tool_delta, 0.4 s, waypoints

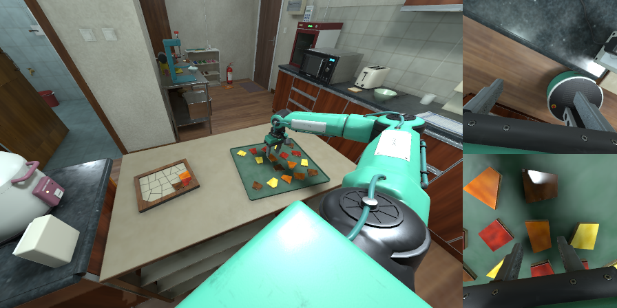R 227 563 629, 1 100 0, -90 1 -43, 53. L -639 372 -13, 0 100 0, 79 0 61, 110. Base. Head -37 42. Camera 1429, 0 67 74, 100 0 0

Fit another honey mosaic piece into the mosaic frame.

R500500509500500500496 L500500500 B500500500
